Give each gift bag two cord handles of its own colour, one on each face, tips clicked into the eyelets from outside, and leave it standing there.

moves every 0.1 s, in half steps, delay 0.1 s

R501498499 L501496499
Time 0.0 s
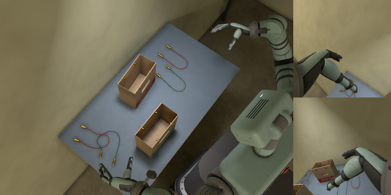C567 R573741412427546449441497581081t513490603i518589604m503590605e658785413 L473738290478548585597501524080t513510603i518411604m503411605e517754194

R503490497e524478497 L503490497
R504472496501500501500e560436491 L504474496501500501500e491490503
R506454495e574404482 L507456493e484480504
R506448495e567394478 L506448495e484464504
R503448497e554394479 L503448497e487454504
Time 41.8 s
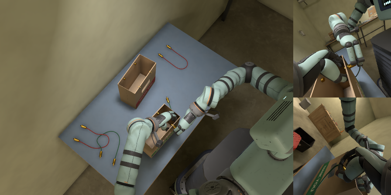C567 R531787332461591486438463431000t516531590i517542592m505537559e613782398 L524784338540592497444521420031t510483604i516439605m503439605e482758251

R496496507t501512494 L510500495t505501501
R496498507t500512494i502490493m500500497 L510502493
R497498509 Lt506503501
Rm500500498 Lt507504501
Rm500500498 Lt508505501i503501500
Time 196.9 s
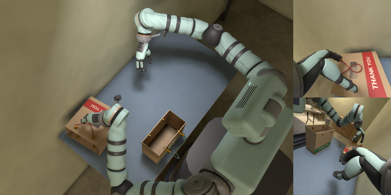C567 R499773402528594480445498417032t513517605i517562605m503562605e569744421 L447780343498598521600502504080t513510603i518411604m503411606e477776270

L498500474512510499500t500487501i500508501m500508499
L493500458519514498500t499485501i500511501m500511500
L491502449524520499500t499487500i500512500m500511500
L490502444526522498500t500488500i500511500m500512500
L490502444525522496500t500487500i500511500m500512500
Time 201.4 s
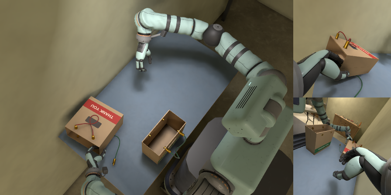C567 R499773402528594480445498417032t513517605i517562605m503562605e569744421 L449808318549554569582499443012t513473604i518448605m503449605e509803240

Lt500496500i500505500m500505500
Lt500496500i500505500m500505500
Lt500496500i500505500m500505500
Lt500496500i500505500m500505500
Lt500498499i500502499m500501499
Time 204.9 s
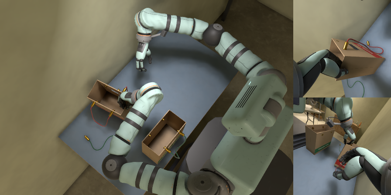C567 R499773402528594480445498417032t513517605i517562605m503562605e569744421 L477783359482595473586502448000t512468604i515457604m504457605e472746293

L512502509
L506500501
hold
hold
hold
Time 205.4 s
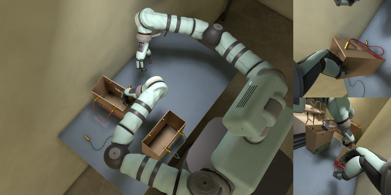C567 R499773402528594480445498417032t513517605i517562605m503562605e569744421 L479783361480593469586501448000t512468604i517458604m503456606e473744296

hold
hold
hold
hold
hold
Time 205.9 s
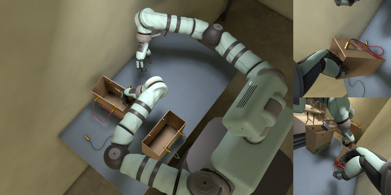C567 R499773402528594480445498417032t513517605i517562605m503562605e569744421 L479783361480593469586501448000t512468604i517458604m503456606e473744296

hold
Lt504489496i500510495
hold
hold
hold
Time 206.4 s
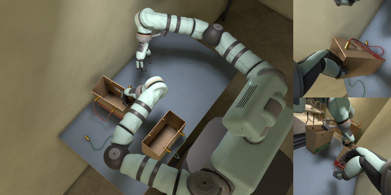C567 R499773402528594480445498417032t513517605i517562605m503562605e569744421 L479783361480593469586501448000t513468604i518458604m503456606e473744296

hold
hold
hold
hold
hold
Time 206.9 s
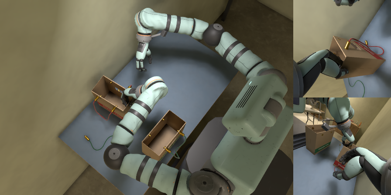C567 R499773402528594480445498417032t513517605i517562605m503562605e569744421 L479783361480593469586501448000t513468604i518458604m503456606e473744296

hold
hold
hold
hold
hold
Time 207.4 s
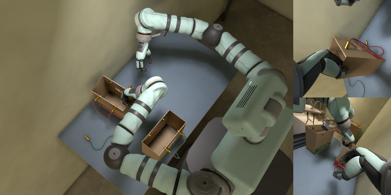C567 R499773402528594480445498417032t513517605i517562605m503562605e569744421 L479783361480593469586501448000t513468604i518458604m503456606e473744296

hold
hold
Lt505489496m500501499
hold
hold
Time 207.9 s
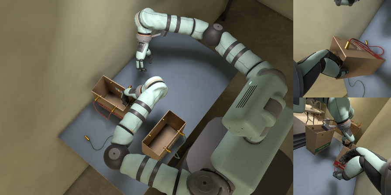C567 R499773402528594480445498417032t513517605i517562605m503562605e569744421 L479783361480593469586501448000t513468604i518458604m503456606e473744296

hold
hold
hold
hold
hold
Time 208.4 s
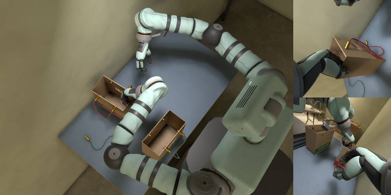C567 R499773402528594480445498417032t513517605i517562605m503562605e569744421 L479783361480593469586501448000t514468604i518458604m503456605e473744296

hold
hold
hold
hold
hold
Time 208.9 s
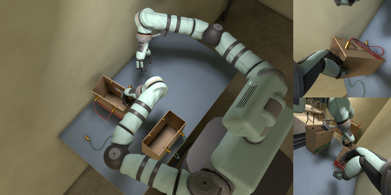C567 R499773402528594480445498417032t513517605i517562605m503562605e569744421 L479783361480593469586501448000t514468604i518458604m503456605e473744296

hold
hold
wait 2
Rt500497500i500503501m500497499
Rt500490501i499512502m500487491
Rt500480501i497518501m501477476
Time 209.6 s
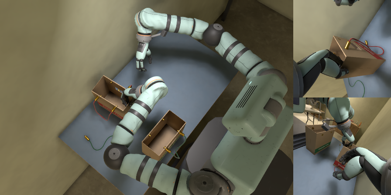C567 R499773402528594480445498417035t513514605i517565606m503558603e569744421 L479783361480593469586501448000t514468604i518458604m503456605e473744296

Rt500477499i495523498m501480467
Rt500481498i496517497m502488470
hold
Rm501498492
Rm500499495
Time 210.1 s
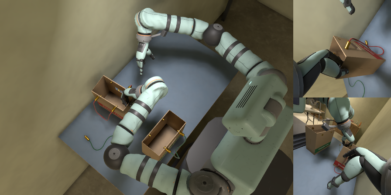C567 R499773402528594480445498417059t513490603i513588604m505537566e569744421 L479783361480593469586501448000t514468604i518458604m503456605e473744296

Rm500500496
Lt503489497
hold
hold
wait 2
R493508498499504506500t500504501i500499500 L504498495504498509500e500488503
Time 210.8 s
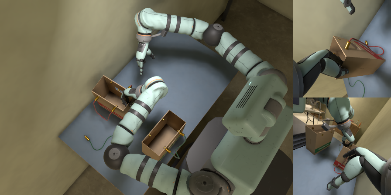C567 R499773402527594480444498417060t513490603i513588604m505537562e569744421 L479783361479593469586502448000t513468605i518458604m503456605e473744296

R485518497498510511500t500509499i500493500 L504498492509498518500e498470504
R478530494498518517500t500513495i500488494 L504498489511498524500e500464507
R472540493500522523500t500515489i500488491 L502498489509496526500e503462508
R468544491501524524500t500512488i500489487 L500500487505496519500e506468511
R466546491503526523500t500511491i500491491 L498500487500498510500e504476505
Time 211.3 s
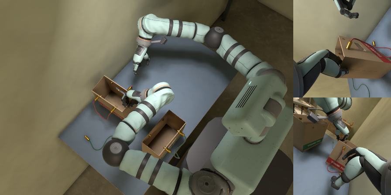C567 R492783401509597476433488427035t513507595i513572597m505537562e573753422 L479783359462589475585522451000t513468605i518458604m503455606e474734298

R463548491506526521500t501511496i501490495 L496502485498498504500e501484502
R462546489510528520500t501510498i501491498 L494502482497496502500e501486502
R462548489513528518500t501505499i501494499 L493502480e498488494
R462548489515528513500i500495500 L491502479499498498500e498492491
R460548487519528508500i501495500 L491504479496498495500e496496488
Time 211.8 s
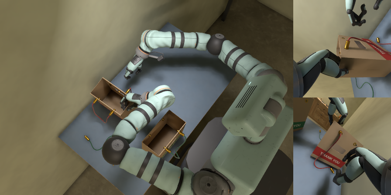C567 R481797400488598486419482444018t514518591i514560591m505537562e576763421 L477783356461588473585523453000t513468605i518458604m503454606e474728297

R460548487521528504500 L491504482496498491500e496500488
R460546487523526500500t500503500i500498500 L492504483494498489500
R460546487525526496500t500504500 L493506488494498489500
R462544489525524493500t500501500i500498500
R464542489524522492500t500504499i501494498m500500498
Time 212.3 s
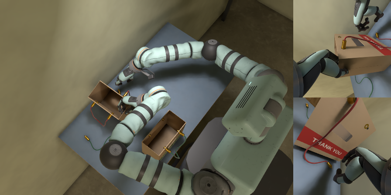C567 R470810397489599510408493462013t514521590i514556592m505537562e568765414 L475783352468589469587515454000t513468605i518459604m503455606e472727294

R471530492518518494500t500500499i500499500m499500500 L502504496
R482518493512512496500t501501500i500502500m500500501
Rt500500501m500500501
R499500498502502499500 Lt505489496i499508496
hold
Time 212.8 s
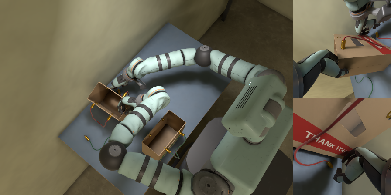C567 R465815397494598519404500471012t514522591i515556591m505537562e562765408 L475783352468589469587515454000t513468605i518458604m503455606e472727293

hold
hold
hold
R503498500
hold
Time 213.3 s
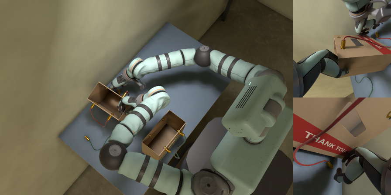C567 R465815397494598520404500471012t514522591i515556591m505537562e562765408 L475784352468589469587515454000t513468604i518458604m503455606e472727293

R502498499
hold
hold
hold
hold
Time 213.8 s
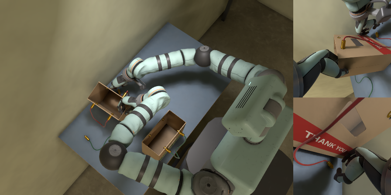C567 R465815397494598519404500471012t514522591i515556591m505537562e562765408 L475784352468589469587515454000t513468604i518458604m503455606e472727293

hold
hold
hold
hold
hold
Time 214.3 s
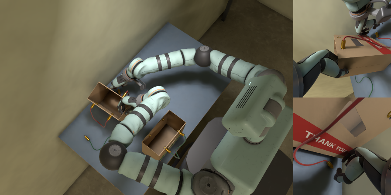C567 R465815397494598520404500471012t514522591i515556591m505537562e562765408 L475784352468589469587515454000t513468604i518458604m503455606e472727293

hold
hold
hold
hold
hold
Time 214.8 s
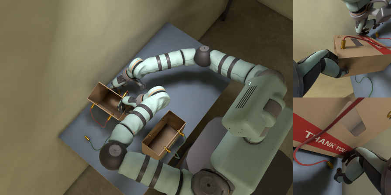C567 R465815397494598520404500471012t514522591i515556591m505537562e562765408 L475784352468589469587515454000t513468604i518458604m503455606e472727293

hold
hold
hold
hold
hold
